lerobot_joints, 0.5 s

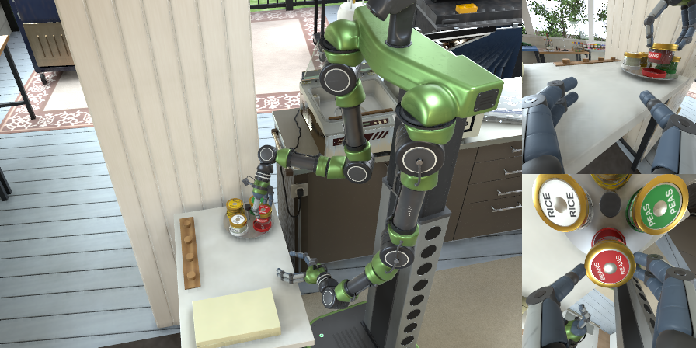R joints 37 -19 113 39 -87 100, 338 -330 974, 0 0 -100, -74 -68 0, 63, tips 0 -40 145, 12 41 147, -12 40 147. L joints -33 -4 41 119 -69 -59, 331 -93 898, 67 -74 -1, -74 -67 -2, 88, tips 0 54 145, 12 -52 147, -12 -52 146. Torso joints 831. Base. Camera 764 1060 2336, -23 -74 -63, -94 33 -5
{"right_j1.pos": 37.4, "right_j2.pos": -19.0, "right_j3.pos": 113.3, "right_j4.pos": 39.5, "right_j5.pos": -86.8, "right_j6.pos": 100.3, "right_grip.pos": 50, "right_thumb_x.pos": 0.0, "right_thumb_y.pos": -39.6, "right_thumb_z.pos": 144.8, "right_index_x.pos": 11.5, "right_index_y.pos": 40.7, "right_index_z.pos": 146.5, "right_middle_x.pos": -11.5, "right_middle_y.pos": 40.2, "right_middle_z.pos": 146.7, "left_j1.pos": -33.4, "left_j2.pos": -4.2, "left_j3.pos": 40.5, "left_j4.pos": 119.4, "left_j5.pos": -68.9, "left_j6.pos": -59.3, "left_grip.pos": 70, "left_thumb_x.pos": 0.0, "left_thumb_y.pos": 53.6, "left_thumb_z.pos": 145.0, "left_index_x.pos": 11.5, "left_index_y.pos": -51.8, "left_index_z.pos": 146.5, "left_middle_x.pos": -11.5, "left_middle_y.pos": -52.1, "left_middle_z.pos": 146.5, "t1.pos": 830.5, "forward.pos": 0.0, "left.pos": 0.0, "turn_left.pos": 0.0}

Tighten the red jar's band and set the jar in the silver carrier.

{"right_j1.pos": 38.2, "right_j2.pos": -18.6, "right_j3.pos": 111.7, "right_j4.pos": 39.2, "right_j5.pos": -86.2, "right_j6.pos": 99.0, "right_grip.pos": 38, "right_thumb_x.pos": 0.0, "right_thumb_y.pos": -8.1, "right_thumb_z.pos": 137.0, "right_index_x.pos": 11.5, "right_index_y.pos": 13.8, "right_index_z.pos": 141.4, "right_middle_x.pos": -11.5, "right_middle_y.pos": 13.2, "right_middle_z.pos": 141.6, "left_j1.pos": -33.4, "left_j2.pos": -4.2, "left_j3.pos": 40.5, "left_j4.pos": 119.4, "left_j5.pos": -68.9, "left_j6.pos": -59.3, "left_grip.pos": 70, "left_thumb_x.pos": 0.0, "left_thumb_y.pos": 53.5, "left_thumb_z.pos": 145.0, "left_index_x.pos": 11.5, "left_index_y.pos": -51.9, "left_index_z.pos": 146.4, "left_middle_x.pos": -11.5, "left_middle_y.pos": -52.3, "left_middle_z.pos": 146.4, "t1.pos": 830.6, "forward.pos": 0.0, "left.pos": 0.0, "turn_left.pos": 0.0}
